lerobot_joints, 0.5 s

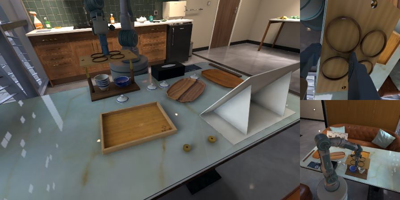R joints 65 -7 132 16 45 36, 229 -314 971, 25 -9 -96, 90 -35 27, 71. Torso joints 56. Base. Camera 988 -703 1187, -60 57 -56, 71 71 -3
{"j1.pos": 65.0, "j2.pos": -7.2, "j3.pos": 131.5, "j4.pos": 15.6, "j5.pos": 45.4, "j6.pos": 36.0, "grip.pos": 79, "t1.pos": 56.0, "forward.pos": 0.0, "left.pos": 0.0, "turn_left.pos": 0.0}

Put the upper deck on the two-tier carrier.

{"j1.pos": 65.0, "j2.pos": -6.1, "j3.pos": 133.2, "j4.pos": 16.5, "j5.pos": 42.7, "j6.pos": 34.8, "grip.pos": 68, "t1.pos": 56.0, "forward.pos": 0.0, "left.pos": 0.0, "turn_left.pos": 0.0}
